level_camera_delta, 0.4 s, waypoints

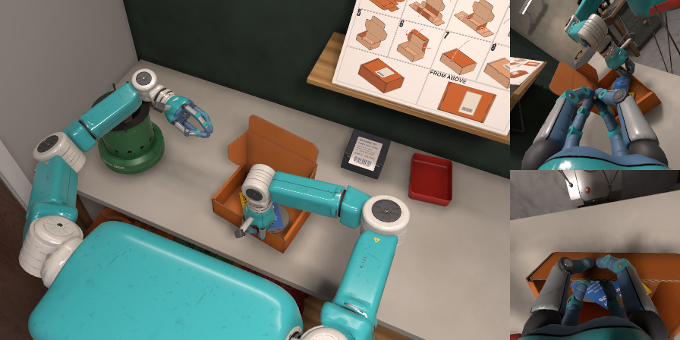R 24 1032 578, 1 100 -1, -20 2 98, 7, tips 0 -12 123, 11 0 123, 0 9 124, -8 0 124. L -118 842 762, 78 20 -59, -61 1 -79, 5, tips 0 9 123, 9 0 124, 0 -9 124, -9 0 123. Base. Camera 1945, 1 80 60, 100 -1 0

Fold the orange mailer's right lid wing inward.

R505500494500494500493t500526483i464500471m500466470r531500471 L500500500500500500499i500500500m500501500r501500501 B500500500
